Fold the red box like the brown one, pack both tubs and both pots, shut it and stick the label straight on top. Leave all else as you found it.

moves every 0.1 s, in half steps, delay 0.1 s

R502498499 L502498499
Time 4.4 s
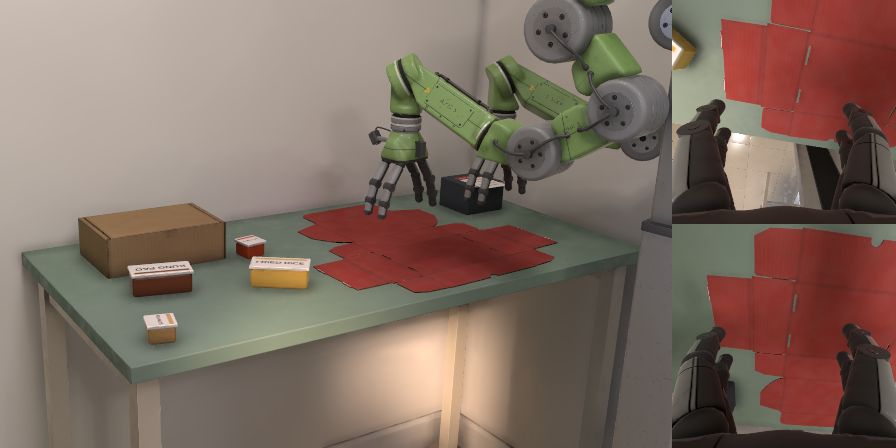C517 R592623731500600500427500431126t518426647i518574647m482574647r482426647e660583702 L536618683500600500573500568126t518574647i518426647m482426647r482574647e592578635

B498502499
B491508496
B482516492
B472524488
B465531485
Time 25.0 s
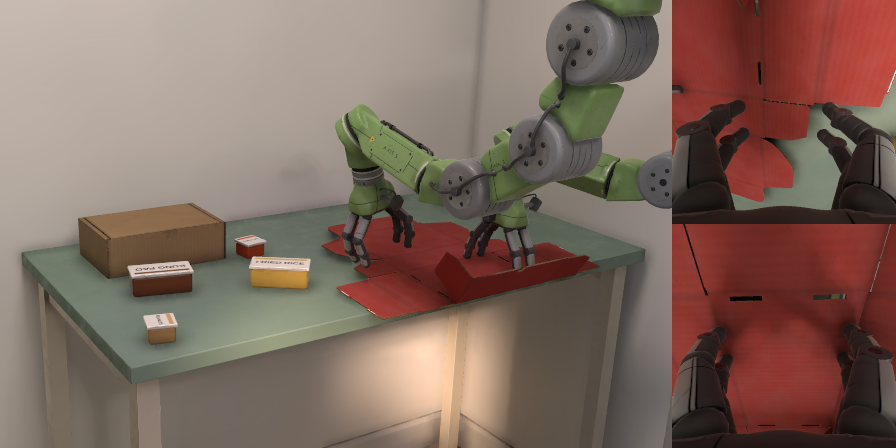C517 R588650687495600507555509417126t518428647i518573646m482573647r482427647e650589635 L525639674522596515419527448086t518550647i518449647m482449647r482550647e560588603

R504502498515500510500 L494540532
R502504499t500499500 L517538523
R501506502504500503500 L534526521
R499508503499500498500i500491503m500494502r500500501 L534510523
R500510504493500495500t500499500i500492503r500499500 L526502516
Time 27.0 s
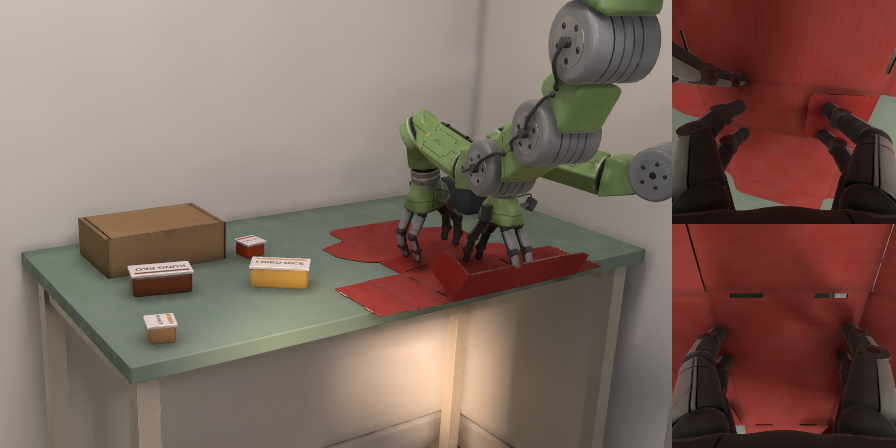C517 R587651688500600500556500417126t518426647i518573647m482573647r482426647e647587639 L554645701515598516418521447085t518549647i518449647m482449647r482551647e571583618

Rm500498501 Lt500501500
Rt500499499i500496502m500498500
L500492500
Rr500499500 L502472499
Rt500498500m500499501 L498446496t500501500
L492420489t500501500e497494495
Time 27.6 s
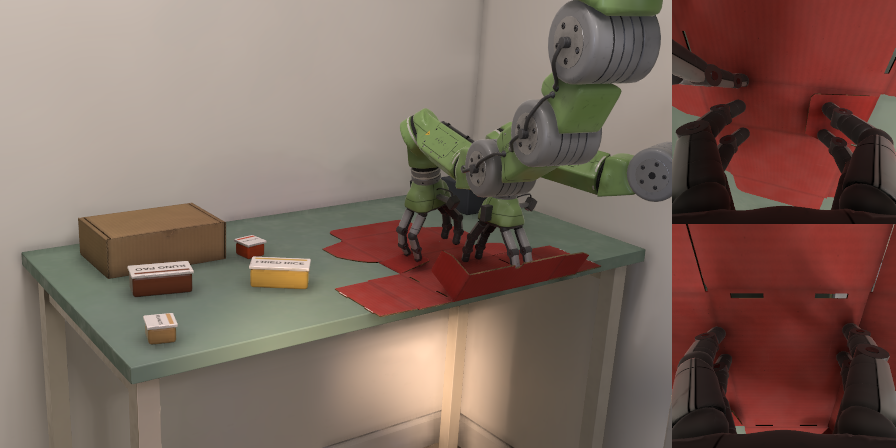C517 R587651688500600500556500417126t518426646i518574647m482574646r482426646e646587639 L554643701515598516418521447085t518550647i518449647m482449647r482551647e571583618

L481414472499500498500e490498489
L467430450500502496500
Ri500495501m500498500 L453460428499502494500
L443486413498502492500
Rt500500499 L439502406500502491500
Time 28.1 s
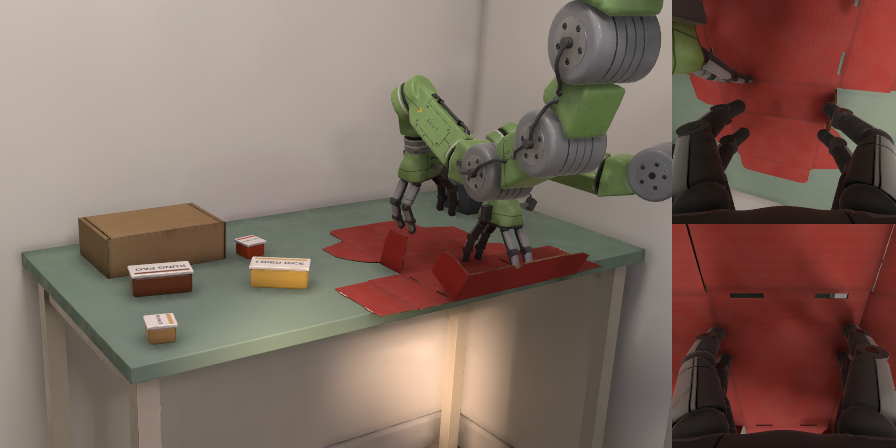C517 R587651688500600500556500417126t518425646i518574647m482574647r482426647e646587639 L548626691517597517418523448086t518551647i518449647m482449647r482551647e568584612

Rt500501500 L438510404499502489500
L442512402499502489500
L443512401500502491500
Rt500501501r500501500 L454516400500502491500
L471522398501502493500
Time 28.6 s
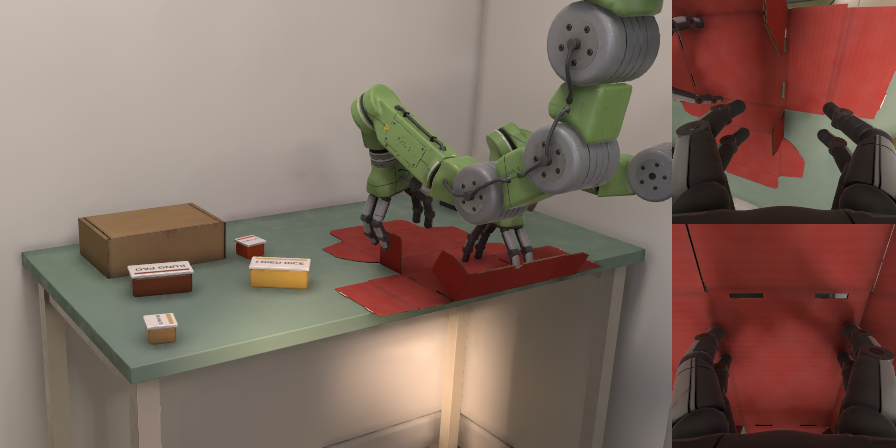C517 R587651688500600500556500417126t518425646i518574646m482574646r482425647e647587639 L534628666524595517419530449086t518551647i518449647m482449647r482551647e564588597

Ri500495503 L487530394502502495500
Rm500498502e503510496 L495536392502500495500e531516430
Rt500501501 L496536394502500495500
L497538395502500495500
Rm500498501 L498546411
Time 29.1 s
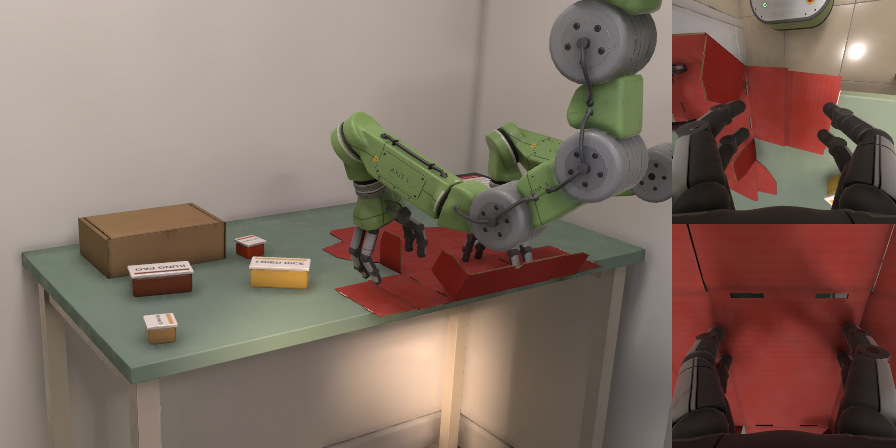C517 R587651688500600500556500417126t518426647i518574647m482574647r482426646e646587639 L529635639530593520421536451086t518551647i518449647m482449647r482551647e569593580

Rt500501500 L501560438500500496500e523520470
L506568472e516520483
Rt500502500e504504495 L517560498
L528538515
Ri500495501 L537510523
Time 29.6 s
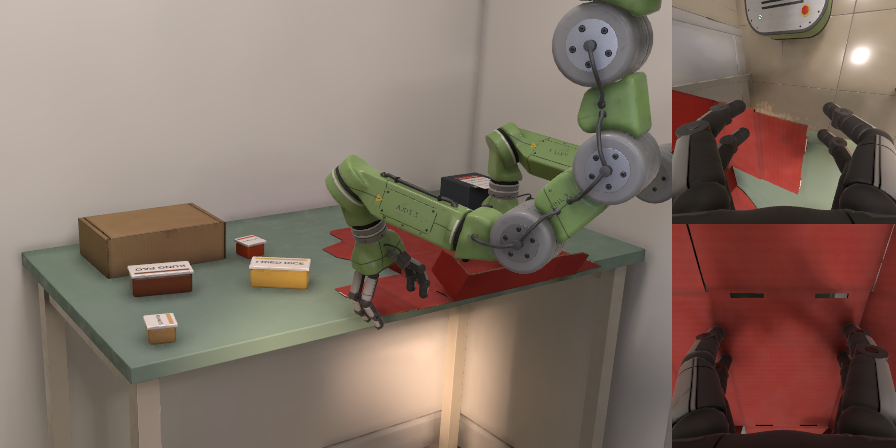C517 R587651688500600500556500417126t518425646i518574647m482574647r482426646e646588639 L531649626533592521422539451086t518551647i518449647m482449647r482551647e575598572

L540480524
L531442520
L524418516
L528406519500502500500r500498500
Rm500498500r500501501 L537408523r500497500
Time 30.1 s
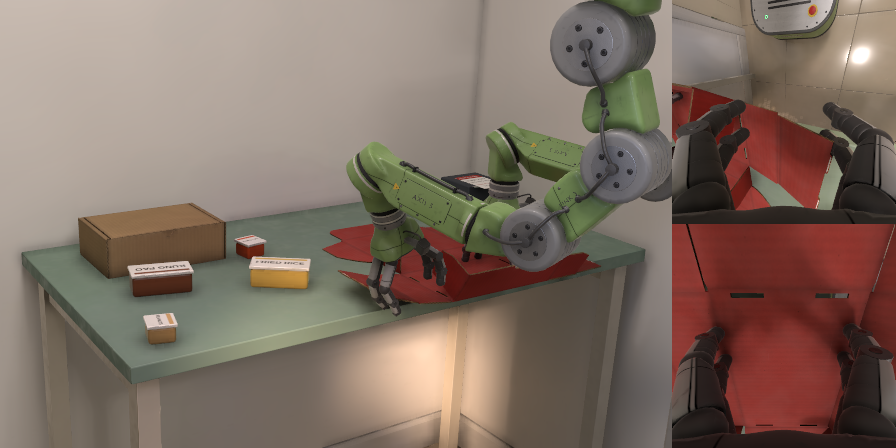C517 R587651688500600500556500417126t518425646i518574646m482574647r482426646e646587639 L538641631532593520422538451086t518551647i518449647m482449647r482553647e579596571

Rt500503501 L547412529
Ri500494502 L555422536r500497500
L568434543r500497500
Rm500497501 L575448549
Ri500494503 L582464552r500497500
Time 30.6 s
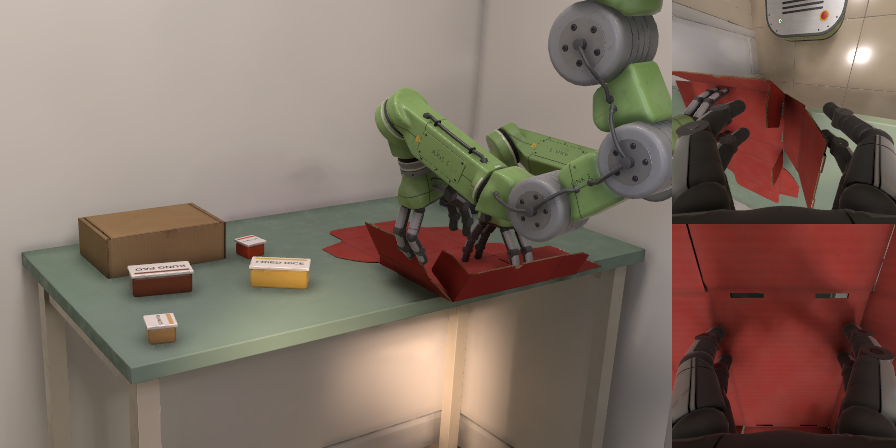C517 R587651688500600500556500417126t518426646i518574646m482574646r482426647e646587639 L551620638531593520421537451086t518551647i518449647m482449647r482552646e581585572

L580478548r500497500
Rt500503502 L564488541
L543496527r500497501
Rm500498502 L521500514
L507500505
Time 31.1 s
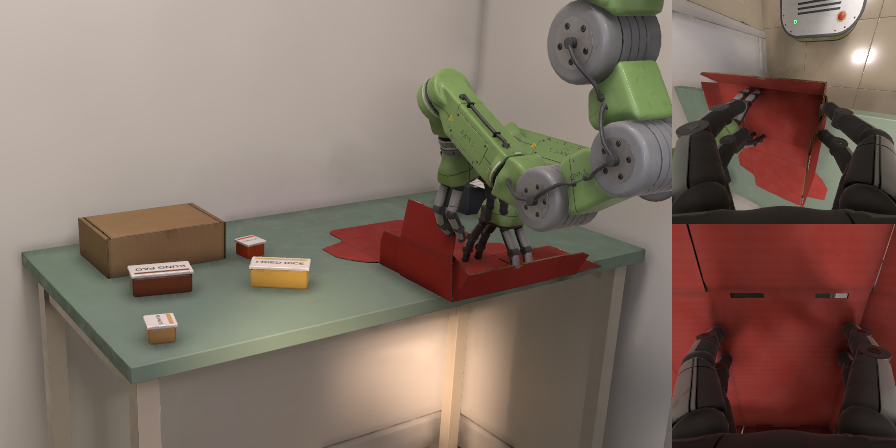C517 R587651688500600500556500417126t518426647i518574647m482574646r482426647e646587639 L568614649532593520421537451086t518551647i518449647m482449647r482551646e584583574

Rm500497502
hold
Lr500498500
Rm500497501r500501500 L502496495t500505500i500495500m500495500r500504500
Rt500502500 L506482481t500510500i500490500m500489500r500511500
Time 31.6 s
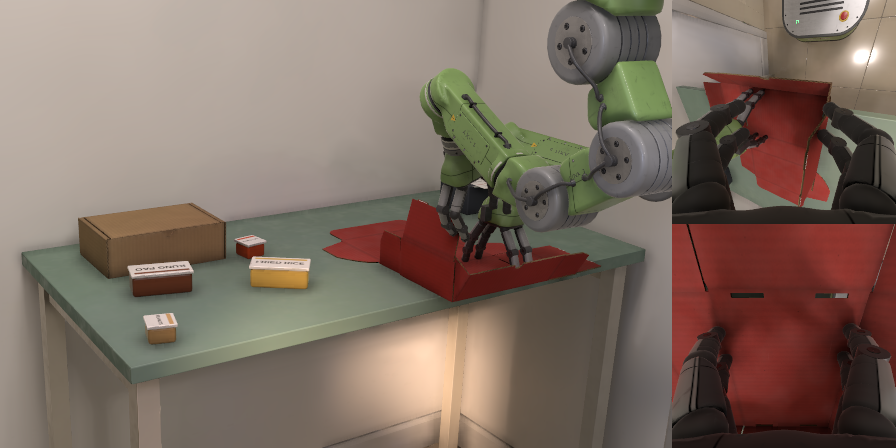C517 R587651688500600500556500417126t518426647i518574647m482574647r482426647e646587639 L569614650532593520421538451086t518551647i518449647m482449647r482550647e584583574

L511468469t500514500i500485500m500484500r500519500
L513458468t500518500i500483500m500482500r500524498
L509456479501506502500t500511500i500486499m500486499r500521496
L502462504502520508500t500506500r500508498
Rm500497501 L493476526506536515500t500503500m500498500r500498501
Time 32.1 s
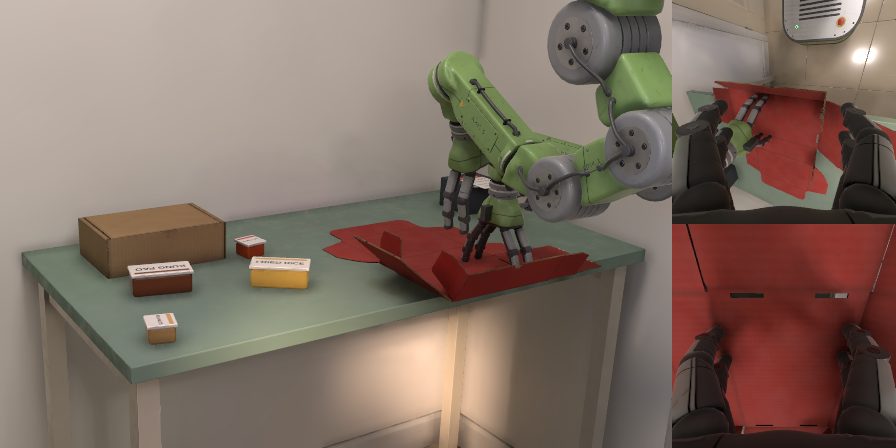C517 R587651688500600500556500417126t518426646i518574647m482574647r482426646e646587639 L571605643531593520420537454126t518572647i518427647m482427646r482579645e587578569

L487496541508554520500t500502500r500495502
L482514543509566525500r500496502
L482522543509570525500
Rr500502501 L482522543509572525500
Rt500503502 L482522543506572524500
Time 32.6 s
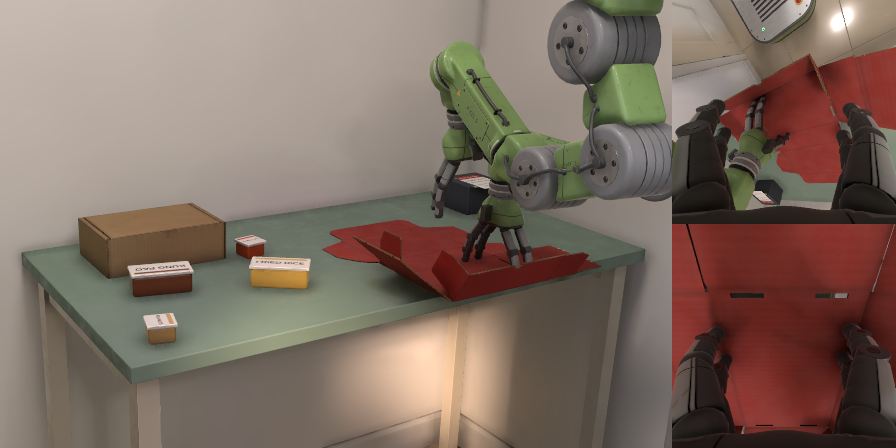C517 R587651688500600500556500417126t518426646i518574647m482574647r482426646e646587639 L567607653522597512402522504126t518574647i518426646m482426647r482575647e582577580

L482520543503572523500
Ri500493502 L482520543502572521500
Rt500503501 L482526543501572520500
L483538541499568519500e499514541
Re505506497 L487554536498560517500e500524534
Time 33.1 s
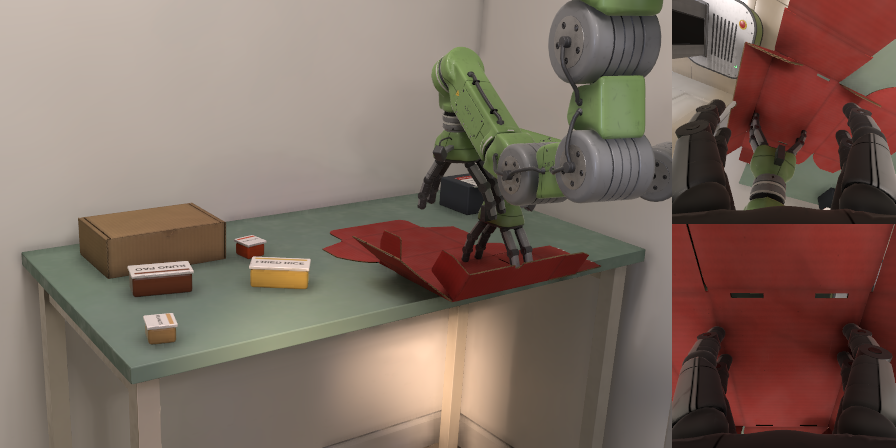C517 R587651688500600500556500417126t518426647i518574646m482574647r482426646e646587639 L562613664509600504423504563126t518574647i518426646m482426647r482574647e580579593

L491578530498548513500
Ri500493503m500496501 L494600523498534510500e504542507
L497612515499518507500
R506520495499500498500 L497610506
L499598503
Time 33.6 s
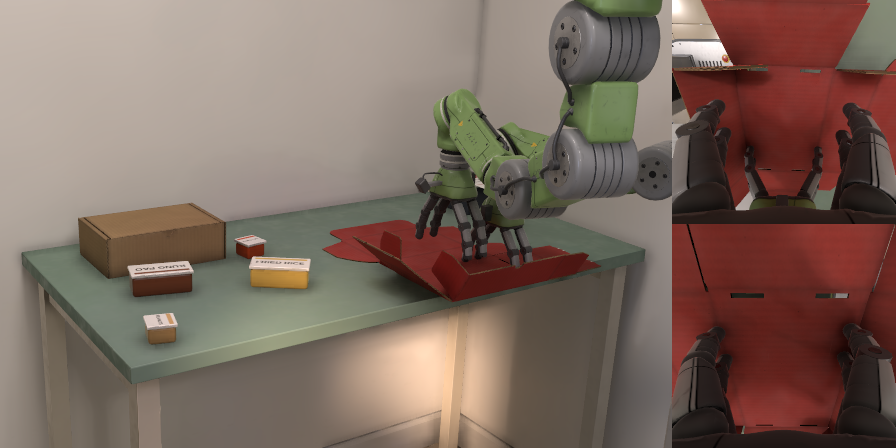C517 R587651688500600500556500417126t518426647i518574646m482574646r482426647e646586639 L560636670500600499447502585126t518574647i518426646m482426647r482574647e580586599

L500582500503500501500
L502560499
Rm500496502 L502544499
L500528500
Ri500493503 L501526497
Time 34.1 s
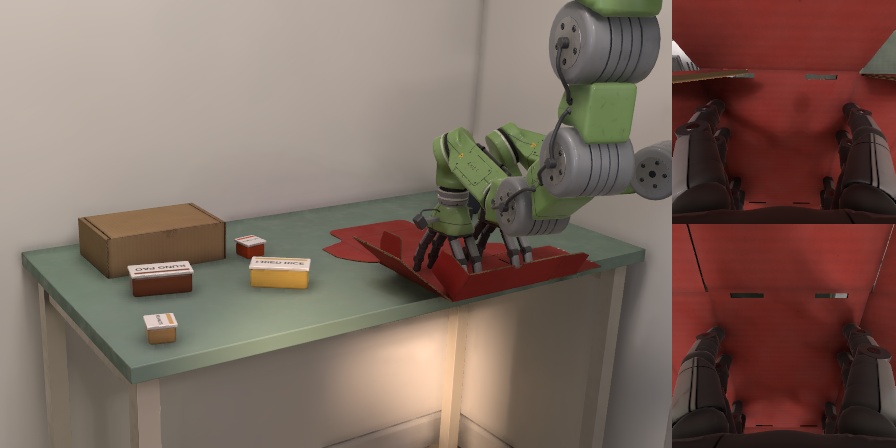C517 R587651688500600500556500417126t518426647i518574647m482574646r482426646e646586639 L559651671500600500447499585126t518574647i518425646m482425646r482574647e581593597

hold
Rt500503501 Li500502501r500501499
Rm500498501 Lm500503501
Ri500495502r500503502 Li500503502
R505512497t500506501i500494500m500495500r500506501 Li500504502m500504502
R505492497t500511501i500490500m500490500r500511501 Lm500505502
